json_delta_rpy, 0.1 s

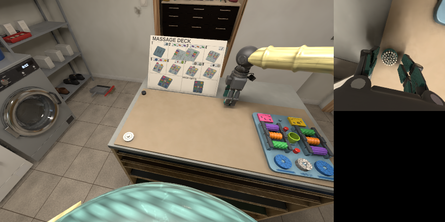R 768 -98 44, 0 0 -100, -99 -17 0, 60. Camera 125 27 541, 65 23 -73, 34 -94 0

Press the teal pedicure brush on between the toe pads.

{"arm": {"position": {"x": 0.0, "y": -0.1, "z": -4.2}}}
